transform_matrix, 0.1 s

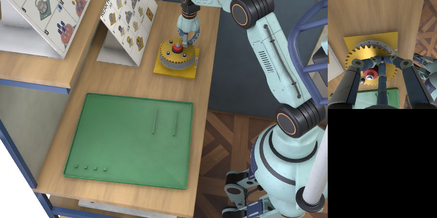R 391 -415 94, 0 0 -100, -81 58 0, 9, tips 0 -12 147, 11 6 146, -11 6 147. Base. Camera 290 795 1255, 9 -59 -81, -98 -17 1
matrix: -0.583 -0.812 0.000 0.391 -0.812 0.583 -0.003 -0.415 0.003 -0.001 -1.000 0.094; gripper: 0.009; thumb: 0.000 -0.012 0.147; index: 0.011 0.006 0.146; middle: -0.011 0.006 0.147
base: 0.000 0.000 0.000

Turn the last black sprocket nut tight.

matrix: -0.547 -0.837 0.000 0.391 -0.837 0.547 -0.003 -0.415 0.003 -0.001 -1.000 0.098; gripper: 0.008; thumb: 0.000 -0.013 0.147; index: 0.012 0.006 0.146; middle: -0.012 0.006 0.147
